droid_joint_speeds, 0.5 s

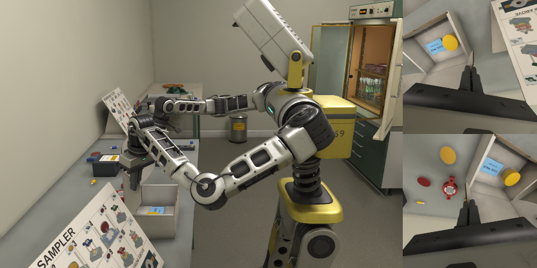R joints 65 44 -62 94 69 -79 9, 544 -188 209, 32 21 -92, -57 82 -1, 2. L joints 57 11 -41 81 43 -107 9, 541 77 212, 18 -11 -98, 56 83 1, 2. Torso joints 482. Base. Camera 309 1047 687, 2 -95 -30, -100 -2 -1

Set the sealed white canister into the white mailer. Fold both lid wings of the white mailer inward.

[0.02, -0.17, -0.08, 0.17, -0.40, -0.25, 1.16, 1.00, -0.14, -0.14, -0.03, 0.22, -0.45, -0.06, 0.92, 1.00, 0.000, 0.000, 0.000, 0.000]
